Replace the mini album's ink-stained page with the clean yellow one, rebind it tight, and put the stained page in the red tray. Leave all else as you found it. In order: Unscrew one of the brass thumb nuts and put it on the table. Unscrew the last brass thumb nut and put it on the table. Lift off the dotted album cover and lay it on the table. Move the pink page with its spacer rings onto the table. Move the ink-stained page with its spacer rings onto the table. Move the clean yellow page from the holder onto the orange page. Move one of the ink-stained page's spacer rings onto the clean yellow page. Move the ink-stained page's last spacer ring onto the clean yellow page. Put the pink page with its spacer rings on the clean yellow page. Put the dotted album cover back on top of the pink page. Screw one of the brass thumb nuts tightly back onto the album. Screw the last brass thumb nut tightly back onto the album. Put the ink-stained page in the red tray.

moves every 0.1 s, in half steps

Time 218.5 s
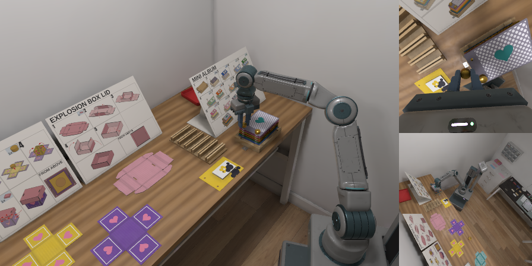C539 R532699508500600500592500539023e609655468

R525498539502416499500e515526531
R517500524502444499500
R509500510500472500500
R503498503500490500500
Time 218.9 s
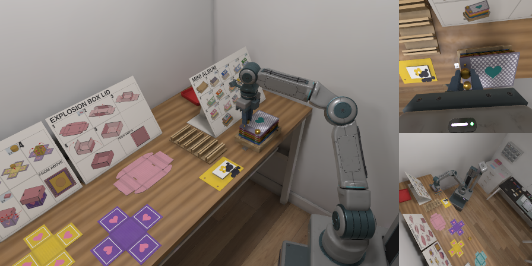C539 R536699514500600500567500575023e611659473

R500500500500498500500
hold
hold
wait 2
R495504504
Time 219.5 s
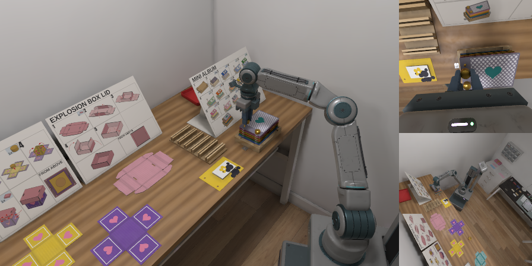C539 R535699514500600500566500575023e611659473

R491512507
R490518507
R491520507
R495514505
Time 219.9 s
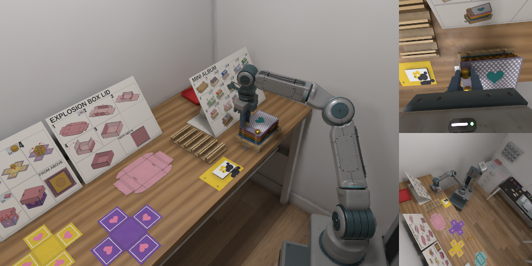C539 R533703515500600500566500575023e610660474

R499506502
hold
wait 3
R500502500
hold
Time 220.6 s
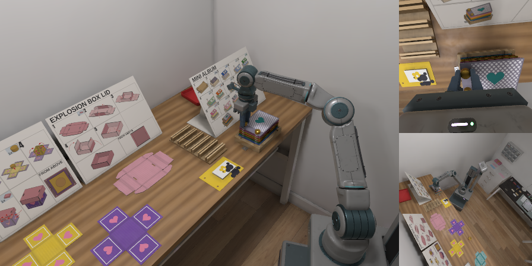C539 R533703516500600500566500575023e610661474

R500504500
R500506500
R502508499
R502508499
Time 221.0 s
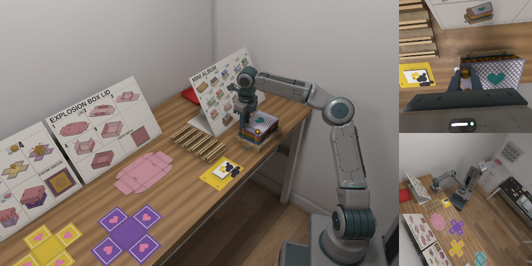C539 R533704516500600500566500575023e610661475

R500508500
R500508500
hold
hold
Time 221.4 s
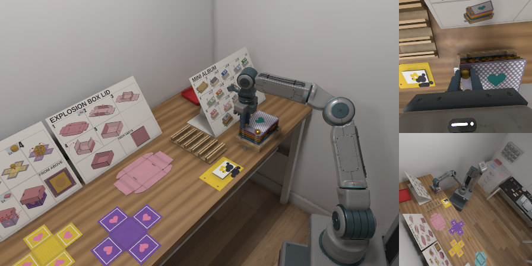C539 R534705516500600500566500575023e610661475

R500502500498524501500
R500502500498552501500
R500502500500588500500
R500502500499612498500e490480478
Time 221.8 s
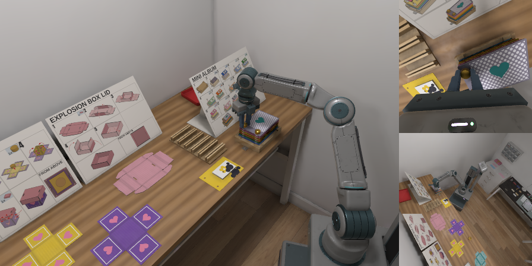C539 R534705516500600500592500540023e609659472

R500502500499624498500
R500500500500626500500
R500500500500626500500
R500500500500626500500
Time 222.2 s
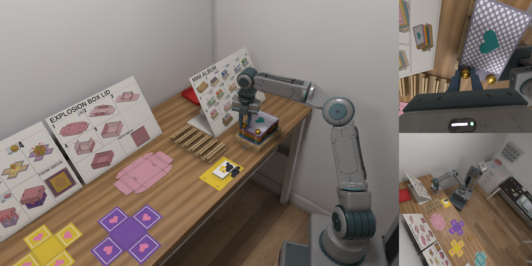C539 R534705516500600500589500455023e607654467

R500500500499628498500e483486478
R500500500499628498500
R500500500500626500500
R500500500500626500500
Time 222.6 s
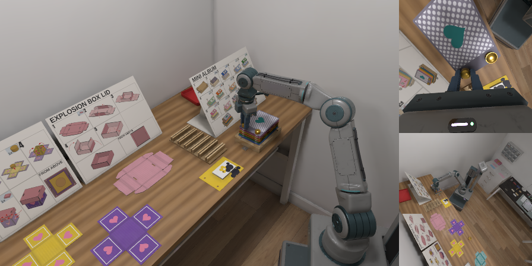C539 R534705516500600500522500402023e603651462

R500500500498626499500
R500500500498628501500e486492485
R500500500500628500500
R500500500500626500500
